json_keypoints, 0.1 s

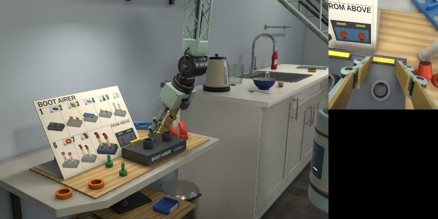R 745 -129 87, 44 -24 -86, -49 -87 -2, 65. Base. Camera 486 1211 518, 17 -96 -24, -99 -17 0
{"arm": {"points": [691.8, -100.6, 190.9, 766.2, -91.9, 87.9, 724.0, -166.2, 86.5]}, "base": [0.0, 0.0, 0.000]}

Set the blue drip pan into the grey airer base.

{"arm": {"points": [689.2, -99.7, 207.8, 763.7, -91.1, 104.9, 721.4, -165.4, 103.5]}, "base": [0.0, -0.2, 0.000]}
